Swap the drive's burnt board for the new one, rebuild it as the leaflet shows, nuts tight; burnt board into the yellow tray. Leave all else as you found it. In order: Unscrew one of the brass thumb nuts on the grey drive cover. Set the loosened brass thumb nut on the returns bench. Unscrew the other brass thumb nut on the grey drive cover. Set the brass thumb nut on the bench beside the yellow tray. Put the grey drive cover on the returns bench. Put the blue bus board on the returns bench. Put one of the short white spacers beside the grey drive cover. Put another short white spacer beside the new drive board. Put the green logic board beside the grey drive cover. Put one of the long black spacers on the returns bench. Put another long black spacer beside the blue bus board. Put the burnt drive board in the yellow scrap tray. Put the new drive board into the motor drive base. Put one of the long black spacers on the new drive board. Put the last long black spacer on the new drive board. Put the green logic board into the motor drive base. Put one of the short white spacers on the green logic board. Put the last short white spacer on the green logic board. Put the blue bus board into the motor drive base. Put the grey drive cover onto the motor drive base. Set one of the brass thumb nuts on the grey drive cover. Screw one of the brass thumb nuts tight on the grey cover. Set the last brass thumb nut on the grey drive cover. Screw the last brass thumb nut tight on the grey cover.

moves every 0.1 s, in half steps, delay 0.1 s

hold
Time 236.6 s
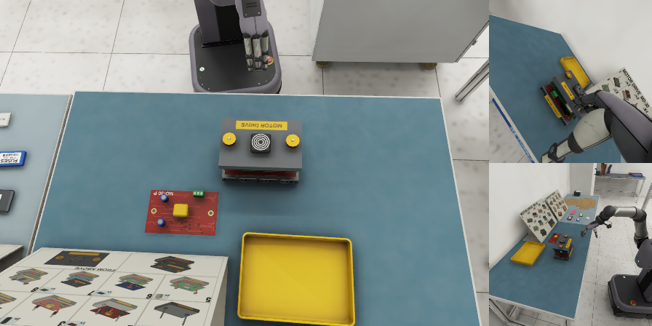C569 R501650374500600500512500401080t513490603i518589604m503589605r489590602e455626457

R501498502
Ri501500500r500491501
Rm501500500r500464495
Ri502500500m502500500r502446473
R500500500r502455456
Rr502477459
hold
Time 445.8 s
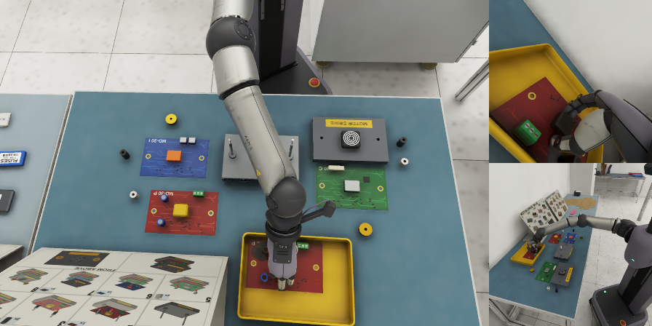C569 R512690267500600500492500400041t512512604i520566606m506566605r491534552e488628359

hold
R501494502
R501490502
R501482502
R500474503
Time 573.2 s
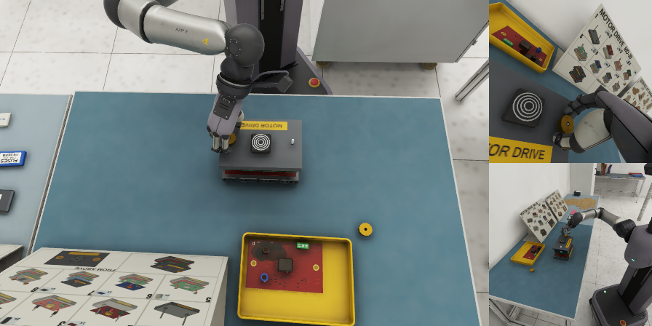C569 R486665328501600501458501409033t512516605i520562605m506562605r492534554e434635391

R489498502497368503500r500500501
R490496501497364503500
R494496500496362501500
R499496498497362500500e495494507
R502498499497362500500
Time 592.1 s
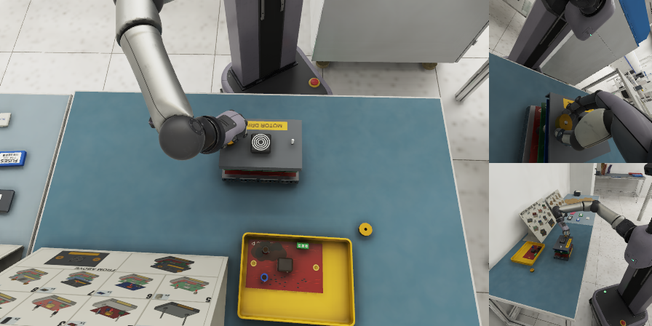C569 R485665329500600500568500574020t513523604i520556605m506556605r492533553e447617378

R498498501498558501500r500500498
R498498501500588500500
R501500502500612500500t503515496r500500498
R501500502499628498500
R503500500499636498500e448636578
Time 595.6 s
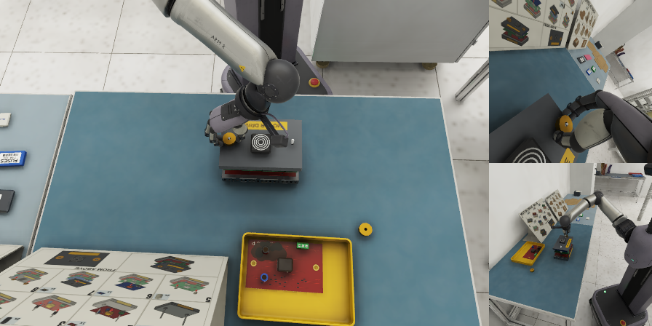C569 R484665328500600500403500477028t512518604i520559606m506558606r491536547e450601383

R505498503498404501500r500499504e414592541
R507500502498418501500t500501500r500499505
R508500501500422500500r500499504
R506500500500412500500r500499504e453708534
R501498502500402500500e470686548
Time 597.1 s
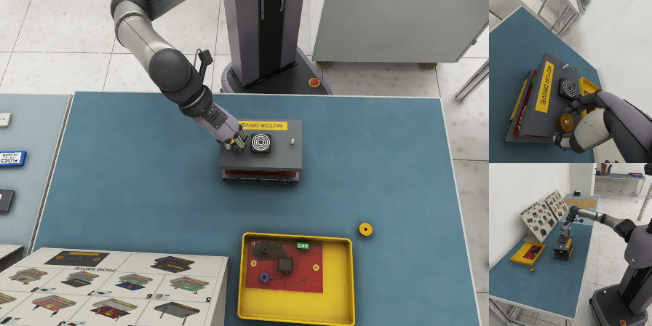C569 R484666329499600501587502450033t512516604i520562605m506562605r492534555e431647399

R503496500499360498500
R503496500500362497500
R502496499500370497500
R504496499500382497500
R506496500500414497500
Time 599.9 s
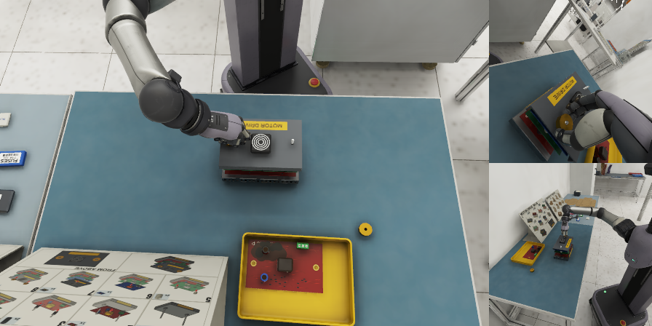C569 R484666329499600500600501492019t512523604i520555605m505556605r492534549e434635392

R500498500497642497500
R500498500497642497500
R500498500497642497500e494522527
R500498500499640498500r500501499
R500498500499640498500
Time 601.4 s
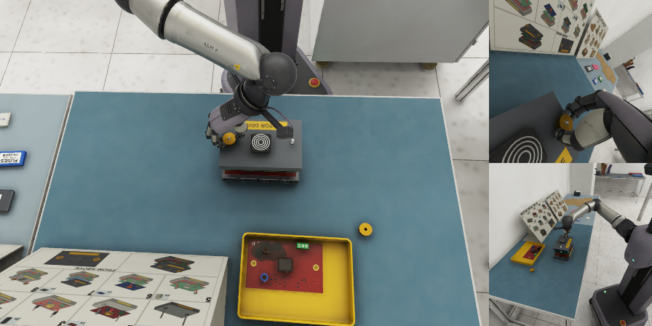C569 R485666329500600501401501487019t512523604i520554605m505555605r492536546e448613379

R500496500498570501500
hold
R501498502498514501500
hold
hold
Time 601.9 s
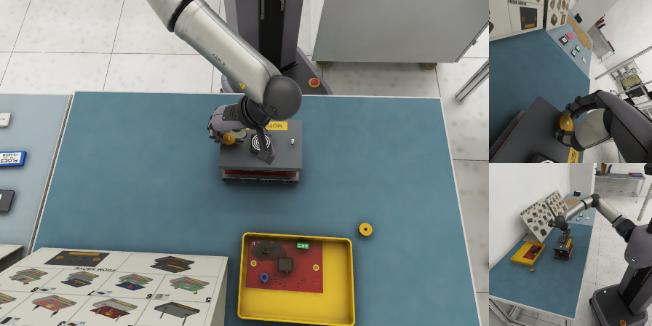C569 R484666328500600500404500526019t511522604i520554605m505555605r492536546e459603375

hold
R501498502499490498500t503516496i498494498m500492497e498492507
R501498502499474498500t501507499i499497500m500496499
R501498502500444500500t500499500i500501500m500501500
R501498502500414500500t499498500i501501500m500502500
R498498501500390500500t499497500i501502500m500503500e431522542
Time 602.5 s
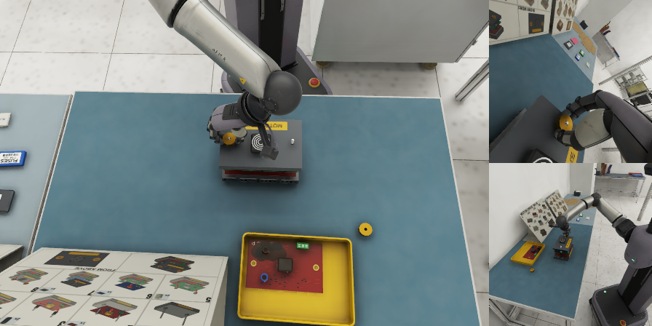C569 R484665328500600500401500514021t512522604i520555605m505556605r492536546e458601377

R500498503500378500500t499497500i500504500m500504500
R501498504498386501500t500497500i500505500m500505500r500499503
R504500502498400501500t501497500i499505500r500498505e419592544
R507500502498412501500t501498500r500498506
R508500501500412500500t501500500r500499505
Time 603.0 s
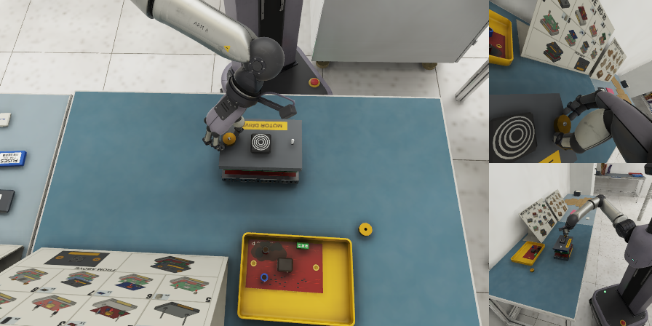C569 R484665329500600500419500442031t511517605i520560605m505561605r492535549e442609386

R506500500500402500500r500500504e458710543
R501500502498392501500m501500500r500500503e472674556
R494500502498380501500e476622572
R490498504497372503500
R491496502497366503500
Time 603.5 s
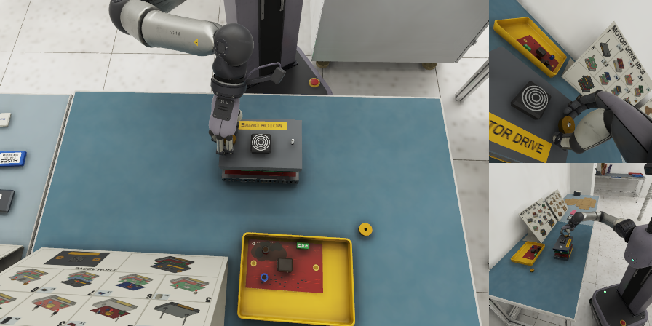C569 R485666329501600501486501401032t512517604i520562605m505562605r492534555e432648398

R494498500496362501500
R499498498497362500500e492498515
R502498499497360500500
R502496499497360500500
R502496499499360498500
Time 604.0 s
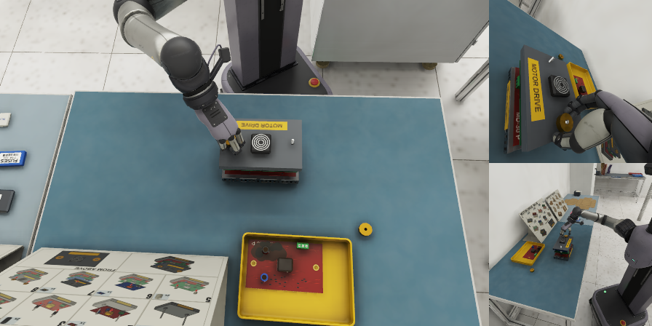C569 R484666329499600501567501426032t512517604i520562605m506562605r492534555e431650402

R502498499499360498500m499500500
R503498500500360497500
R503496500500362497500i501500500
R503496500500364497500
R502496499499374496500
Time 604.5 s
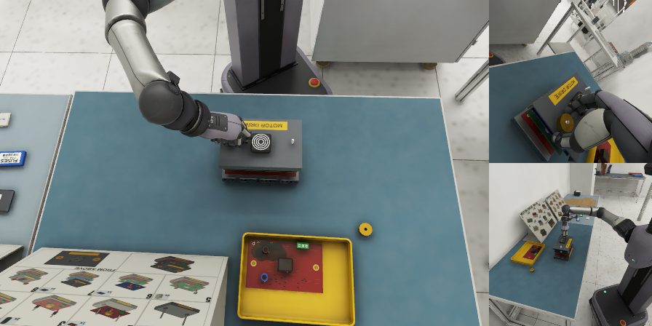C569 R484666329499600501599501514032t512517604i520562605m505561605r492534555e435631390

R504496499499392496500
R506496500500428497500
R504498502i499500500m501500500
hold
hold
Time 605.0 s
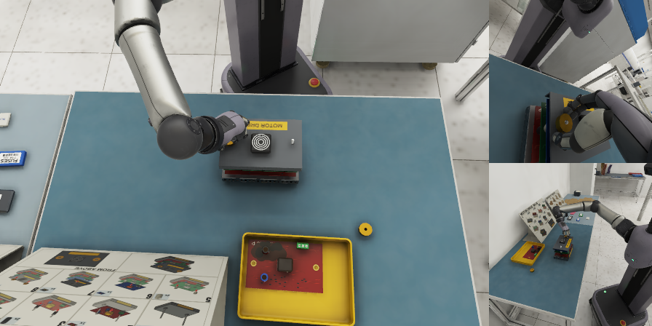C569 R484665329500600500569500573032t512517604i520562605m505562605r492534555e447617378

hold
Rt500501500m500499500
Rt500505500i500495500m500495500
hold
Rt500505500m500495500
Rt500505500i500495500m500495500
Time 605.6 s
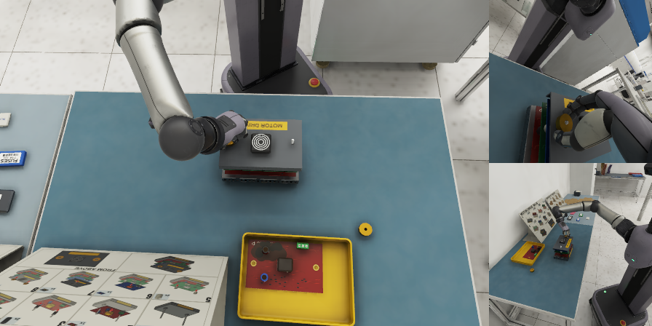C569 R484665329500600500568500574024t512520605i520558605m506558605r492534555e447617378

Rt500499500i500495500m499500500
Rt500501500i500499500m500499500
Rt501508498i500498499m500496498
Rt502515496i499495498m500493497r500500497
Rt501513497m500494498
Rt501513497i499494499m499494498
R501498502498506501500r500500498
R501498502498516501500r500500498
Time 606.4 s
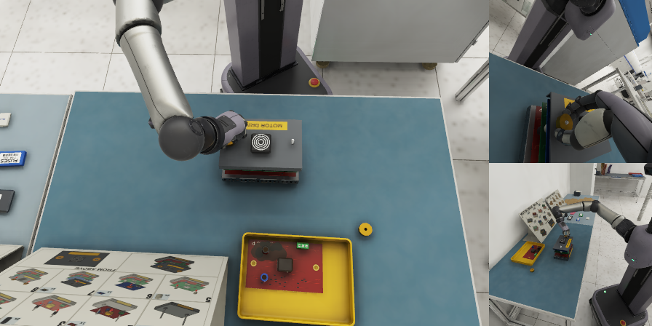C569 R484666329500600500568500573020t513523604i520556605m505556605r492534552e447617378

R501498502500540500500t501512497r500500498
R501498502500570500500
R501498502500600500500r500500498
R503500500499618498500
R503500500499628498500t501513497i499493498m500492498r500501498
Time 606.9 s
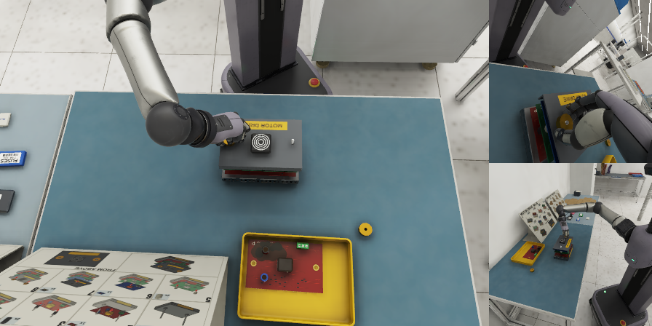C569 R484665329499600500592501540020t512523604i520556606m505556605r492534550e440622384

R503498500499634498500t501514496i499492497m500491497e457634575
R502498499499636498500t502516495i499491497m500490497r500501499
R502498499499638498500i499492498m500491497r500501499
R500498497499638498500i499493498
R499498498497638497500r500501499
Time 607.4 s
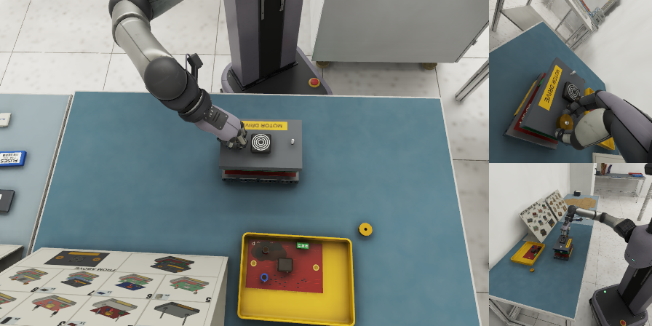C569 R485666329499600501582502442019t512523604i520555605m505556605r492535548e431647400

R499498498497638497500e497516518
R500498500499638498500
R502498499499638498500
R502498499497638500500
R500498500497636500500
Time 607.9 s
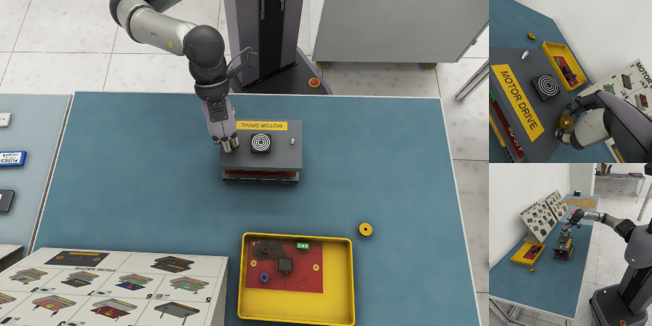C569 R485666329500600502499502400019t513523604i520555605m505556605r492536547e431645399

R499498498497636500500t501514496i499493498m500493497
R500498500497636500500t501511497i499495499m500494498
R499498498497638503500
R500498500497638503500t502513497e577382424
R501498502497638503500e589378435
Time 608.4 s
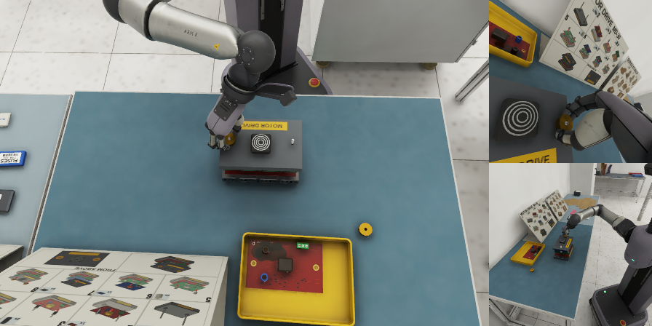C569 R485666329501600501424501435020t511522604i520554605m506556605r492536547e437627387

R500498503498632501500t504515496i499495498m499492497e595380451
R500496503498624501500t505513497m499493498e596392464
R500496503498600501500t506514496m499491497e581418477
R500496503498572501500t507516495i498494498e560442487
R500496500497542500500t507517495i498492498
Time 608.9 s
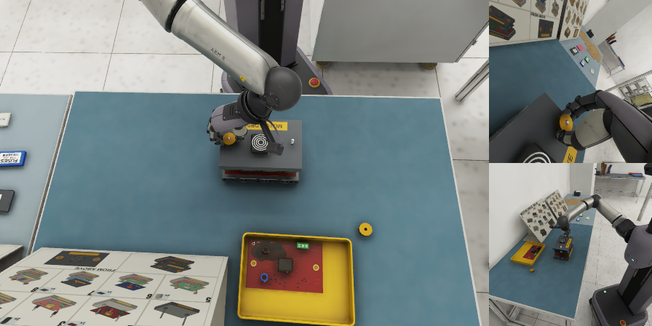C569 R485666329500600501401500513019t509523604i521555605m505554605r492536547e455605377

hold
Rt509517495
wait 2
R501498502500500500500
Rt511517495i498492498
hold
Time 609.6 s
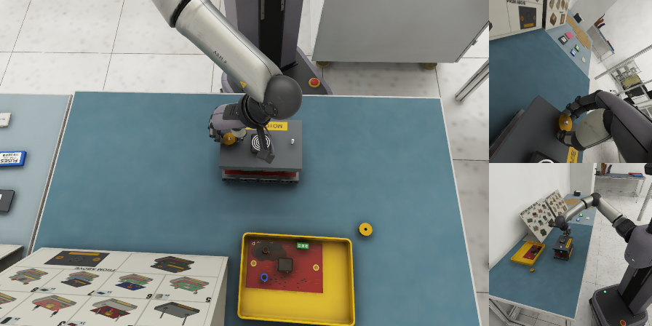C569 R484666329500600500404500527018t508523604i520554605m505554605r492536547e460600376

hold
Rt509514496i499493498m500495498
R500498497t503505499i500497499m500498499
R500496497t500499500i500501500m500501500e503492503
Rt500498500i500502500m500502500e503492503
R500496497t501497500i500504500m500504500
Rt501497500i500505500m500504500
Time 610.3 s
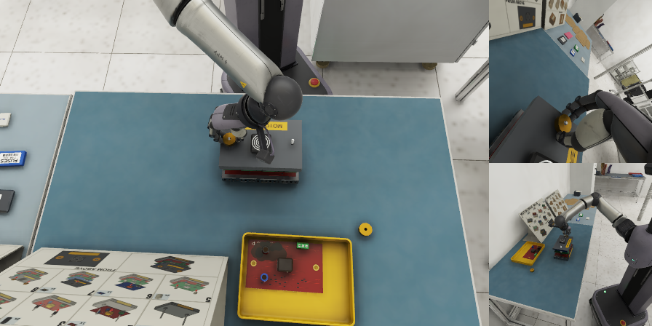C569 R484665329499600500404499527022t508521604i520556605m505555605r492536547e461599376

Rt503494500i500506500m500507500r500499503
Rt504495500r500499504
Rt503497500i500503500r500500505
Rr500499505
Rr500499504
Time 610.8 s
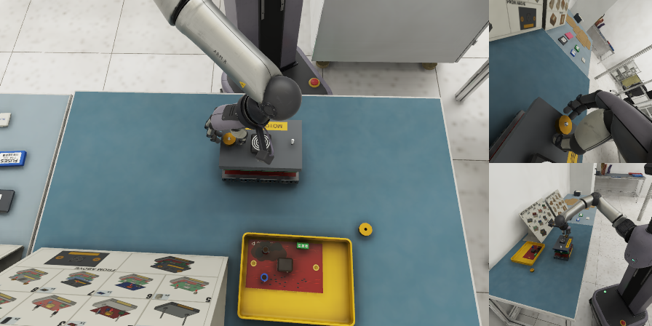C569 R484665328500600500404500527035t512515604i520562605m505562605r492535551e461599376

Rr500499503
R501496502e505490503
hold
hold
Rt501501500
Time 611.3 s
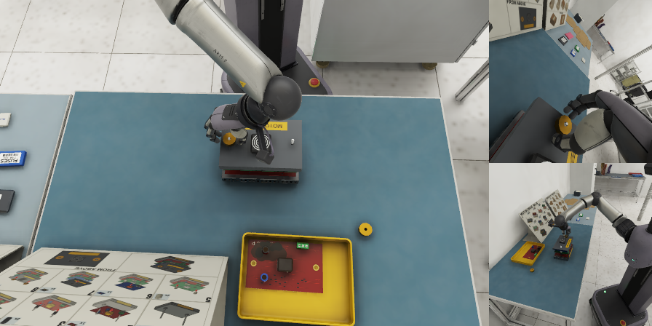C569 R484665328500600500404500526035t512515604i520563605m505563605r492534555e461598376

hold
hold
R501492502t500497500i500503500m500503500
R501486502e505486506
R501478502e509478511
R506470500499496498500e513472512
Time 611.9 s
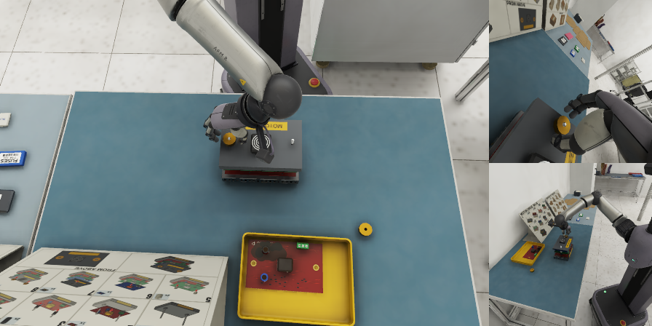C569 R484663328500600500404500526040t512513604i520566605m505565605r492534555e462596377

R517464493500476500500e525460516
R537464481500454500500e532460512
R566472463500438500500e547470499
R591484449500430500500e558484484
R609494436500426500500e568496475
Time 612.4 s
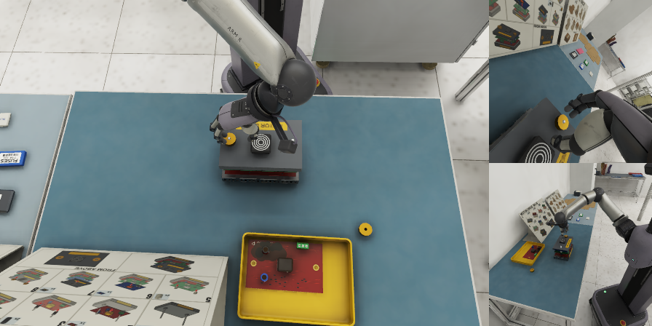C569 R493658323500600500400500497040t512513604i520566605m505566605r492534555e470590378

R618498431498424501500e573504471
R622498430497424500500
R622498430499424498500
R622498430499426498500
R622500430499426498500
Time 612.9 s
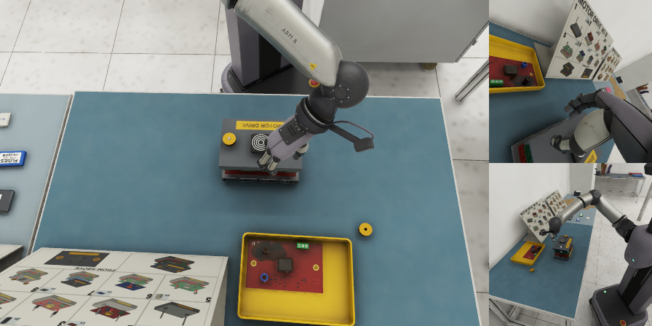C569 R514658311500600500413500451040t512513604i520566605m505566605r492534555e482591373

R622504430499426498500e563532474
R621510431499424498500e561540473
R619522432499424498500e560550471
R615534434497424500500e560558471
R607554437497426500500
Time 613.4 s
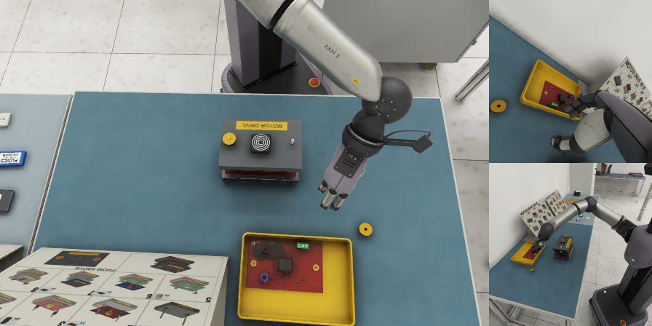C569 R539660296500600501449501414040t512513604i520566605m505566605r492534555e496597368

R597572444499428498500
R576588457499438498500
R553594469499450498500
R532586482499468498500
R516570491
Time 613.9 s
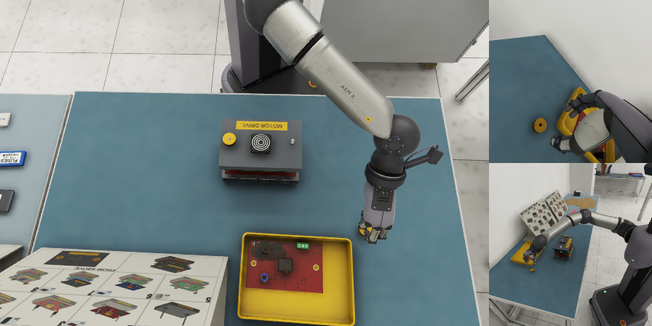C569 R556677286499600501493501400040t512513604i520566605m505566605r492534555e507614363

R506544498
hold
hold
hold
hold
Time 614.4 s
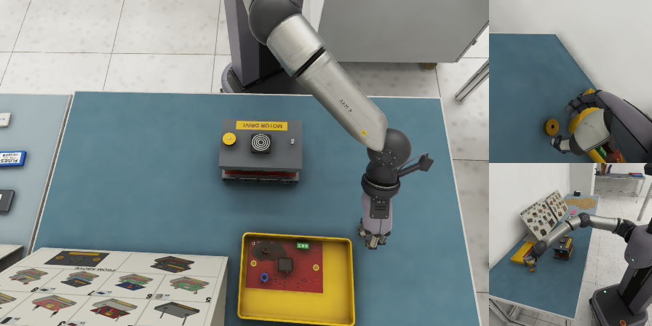C569 R557683286500600500495500400040t512513604i520566605m505566605r492534555e508617362

hold
hold
hold
R500496503
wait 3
R501508502
R503520503
R503536503
R501542502
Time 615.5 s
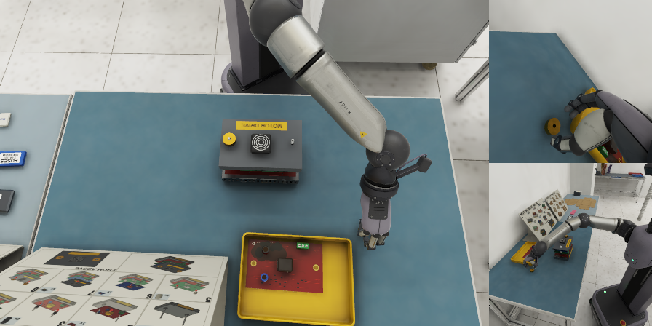C569 R557685286500600500495500400040t512513604i520566605m505566605r492534555e508618362

R501538502
R500528503
hold
hold
hold
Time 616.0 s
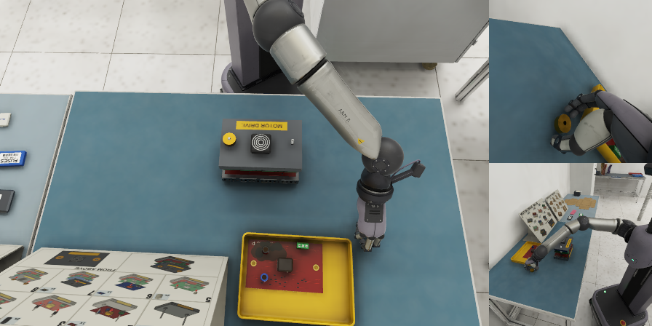C569 R557692286500600500495500400040t512513604i520566605m505566605r492534555e510621362

R501498502
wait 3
Rt500505500i500495500m500495500
hold
Rt500505500
Rt500504500i500495500m500495500
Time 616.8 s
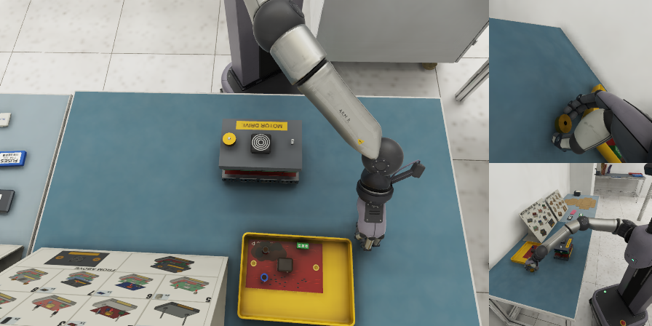C569 R557692286500600500495500400032t512517604i520561605m505561605r492534555e510622362

Rt500504500i500495500m500496500
Rm500496500
Rt500504500i500495500m500495500
Rt500504500i500495500
Rt500501500i500497500m500495500
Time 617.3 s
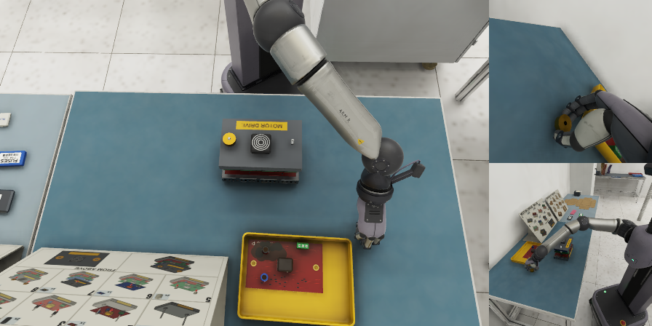C569 R557692286500600500495500400023t512520604i520556605m505556605r492534555e510622362

Rt500503499i499499499m500499499
Rt501509498i499497499m500498499r500500499
Rt502515496i499495498m500496498r500500498
Ri499493498m500495498
Rt501514497i499492498m500493498r500500498
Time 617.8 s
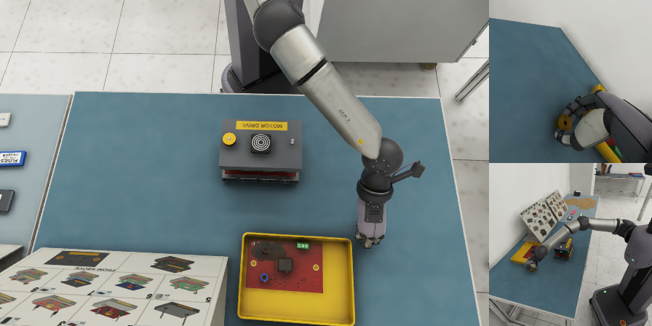C569 R557692286500600500495500400020t513522604i520556605m505555605r492534554e510622362

Rt501513497r500500498
Rr500500498
Rr500500498
hold
R500494503r500500498e493502498
R500486503
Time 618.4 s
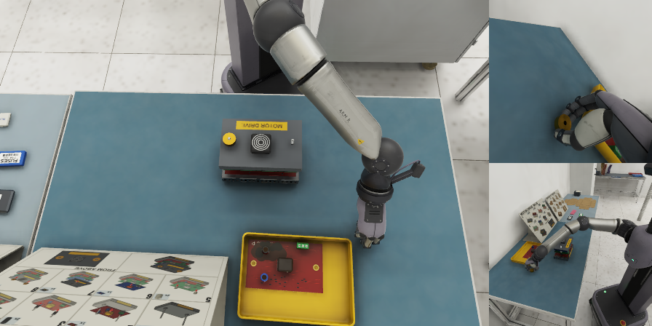C569 R557692286500600500495500400020t513522604i520555605m505554605r492534551e510621362

R500470503499490498500
R500450503499472498500r500501498
R495426510500458500500
R488404516500448500500
R477390528500444500500
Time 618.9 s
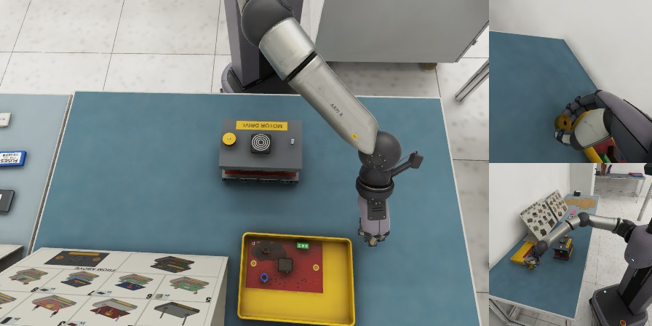C569 R556684286500600500510500401020t513522604i520555605m505554605r492535548e505618361

R465386542500444500500r500501499e393446514
R453392555500444500500e380456521
R442404567500442500500e369470527
R431418576500442500500e367484534
R424432586500442500500e366498541
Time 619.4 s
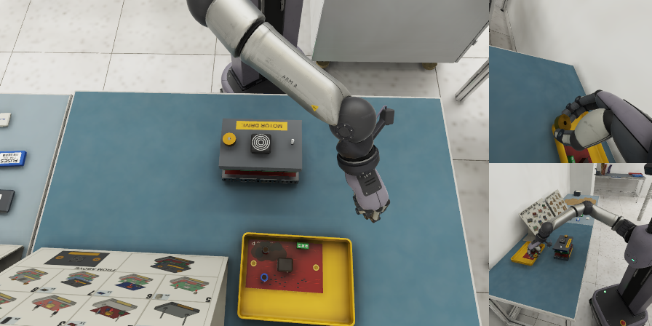C569 R548663295500600500548500412020t513522604i520555605m505554605r492536547e483607364

R419446590500442500500e370516546
R416460595500442500500e374532550
R413472598501444502500
R412480599503444500500
R416490592503446500500
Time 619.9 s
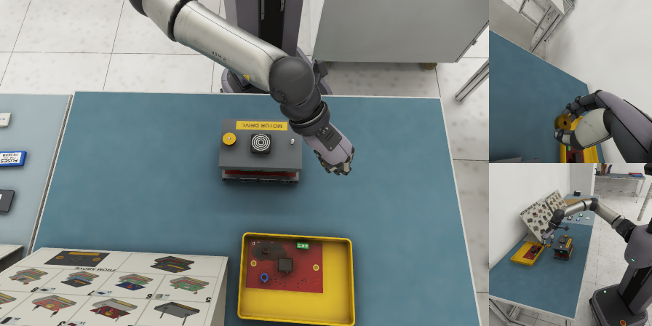C569 R531653313500600499578499438020t513522604i520555605m505554605r492536547e457610373

R427498583503452500500
R445506565501462502500
R465516542
R481518524
hold
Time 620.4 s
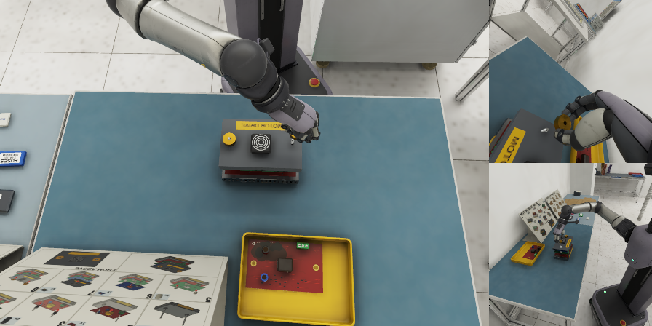C569 R518654327500600499592500461020t513522604i520555605m505554605r492536547e442620383

hold
hold
R501500502
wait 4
R503500500
hold
hold
hold
R500500500
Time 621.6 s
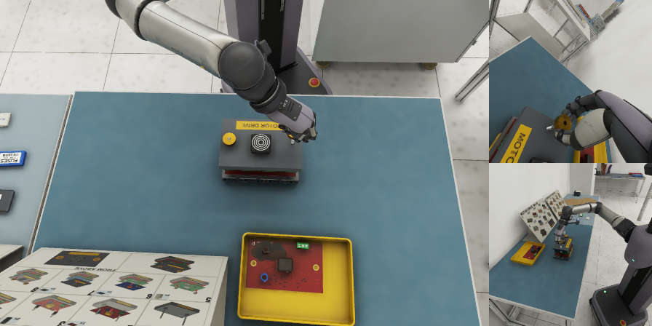C569 R517656327500600500592500462020t513522604i520555605m505554605r492536547e441621383

R500504500
R502508499
R503512500
R503514500
R503514500
R503514500
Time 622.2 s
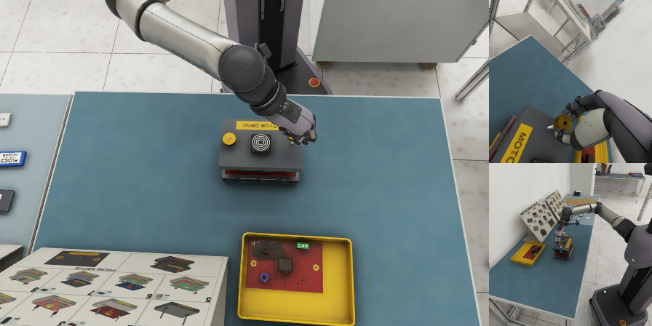C569 R518657327500600500592500462020t513522604i520555605m505554605r492536547e441622383

R501512502
R501512502
R501510502
R501510502
R501508502
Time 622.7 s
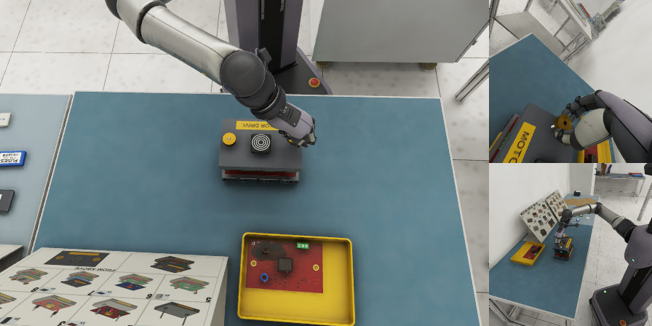C569 R518660327500600500592500462020t513522604i520555605m505554605r492536547e441622383

R501508502
R501508502
R501508502
hold
hold
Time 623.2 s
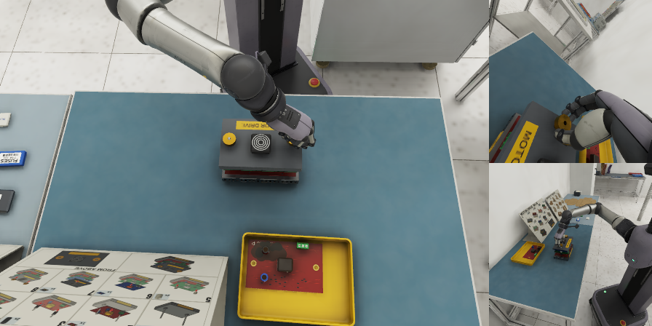C569 R518662327500600500592500462020t513522604i520555605m505554605r492536547e441623383

hold
hold
R501506502t500513496i499493498m500494497
R501510502
R501510502
hold
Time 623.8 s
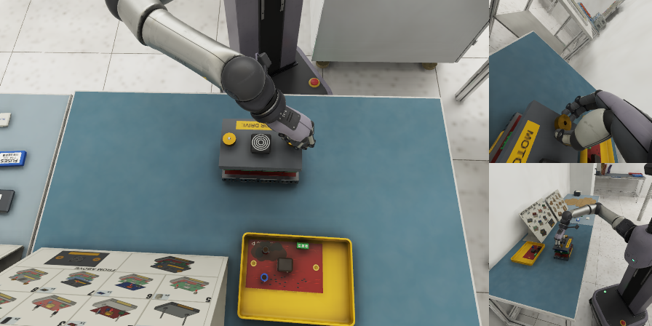C569 R518664327500600500592500462019t512522604i520555605m505554605r492536547e441623383

hold
hold
R501500502500524500500t502516495i499493498m500493497
R501500502500552500500
R501500502500584500500i499492498
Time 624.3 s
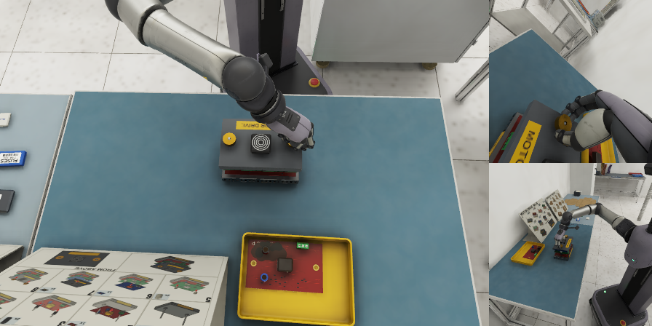C569 R518664327500600500590500456019t511522604i521555605m505554605r492536547e440623383

R501500502500608500500
R501500502499622498500
R501500502499630498500e529468475
R501500502497632500500
R501500502497632500500
